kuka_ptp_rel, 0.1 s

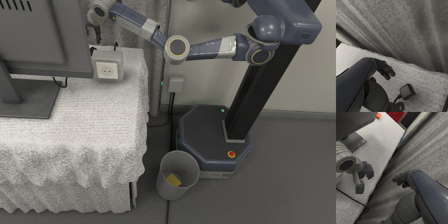R joints -30 107 18 46 -38 -112 2, 589 -48 1216, 0 0 -100, 100 0 0, 96, tips 15 -12 123, 21 106 124, 4 106 125, -13 107 122, -28 104 102. L joints 1 88 -52 27 66 -66 -15, 736 26 949, 2 -6 -100, -82 57 -5, 58, tips 15 -10 124, 24 -83 125, 7 -83 125, -10 -40 67, -21 -39 60. Torso joints 468. Camera 479 971 1617, -8 -63 -77, -100 2 10

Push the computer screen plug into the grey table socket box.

R: PTP_REL {A1 0.02, A2 0.01, A3 0.02, A4 -0.07, A5 0.01, A6 0.04, A7 0.02}
L: PTP_REL {A1 -0.79, A2 -0.56, A3 0.19, A4 -1.66, A5 -0.10, A6 1.24, A7 -1.05}
L: GRIP(57.9)
